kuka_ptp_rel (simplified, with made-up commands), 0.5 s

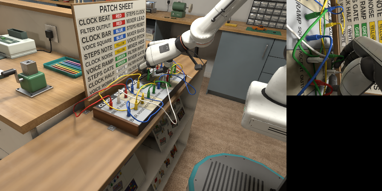R joints -16 9 137 -148 22 97, 596 83 56, 39 -46 -80, 76 65 1, 10, tips 24 45 155, 24 90 157, 9 63 104, -14 57 93, -30 55 85. Torso joints 459. Base. Camera 245 830 421, 40 -76 -51, -87 -50 6

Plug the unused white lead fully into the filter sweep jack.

PTP_REL {A1 -1.45, A2 -4.85, A3 2.43, A4 0.47, A5 0.05, A6 -0.50}
GRIP(11.5)
SET_thumb({thumb_x 0.4, thumb_y -2.3, thumb_z 0.0})
SET_index({index_x -0.1, index_y 2.3, index_z -1.0})
SET_middle({middle_x 0.0, middle_y -1.1, middle_z 1.3})
